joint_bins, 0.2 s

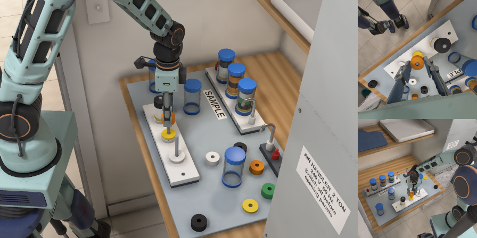R joints -12 23 28 121 -17 40 52, 351 237 138, 0 0 -100, 0 100 0, 41. Torso joints 423. Base. Camera 430 -692 989, -4 73 -68, 100 6 1

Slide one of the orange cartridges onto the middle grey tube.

120 142 119 131 117 112 138 68 128 128 128 128
